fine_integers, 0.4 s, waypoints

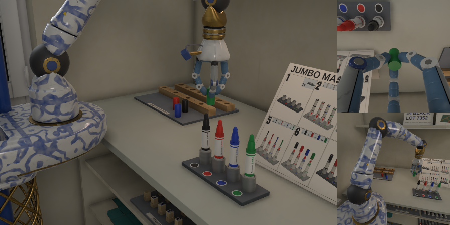R 403 -321 198, 0 3 -100, 53 85 2, 17, tips 0 -15 146, 15 9 146, -15 9 146. Base. Camera -291 -1138 522, 53 78 -34, 83 -56 -1
40264,-32102,19797,-8637,-30089,-425,1716,0,-1497,14583,1451,890,14580,-1534,893,14577,0,0,0

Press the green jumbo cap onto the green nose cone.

37714,-42192,21824,-8663,-30185,-310,244,0,279,13660,-749,-610,13080,866,-307,13077,17,-6,0
